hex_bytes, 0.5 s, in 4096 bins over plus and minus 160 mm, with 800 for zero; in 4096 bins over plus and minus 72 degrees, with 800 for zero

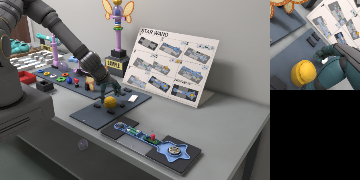R -104 488 965, 0 100 0, 62 0 78, 72, tips 13 -3 105, 20 82 105, 5 81 106. Base. Camera 527, 0 43 90, 100 0 0

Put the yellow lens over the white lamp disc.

7FD8018948008008002097FF8138008017EF7F78007F2800800800800
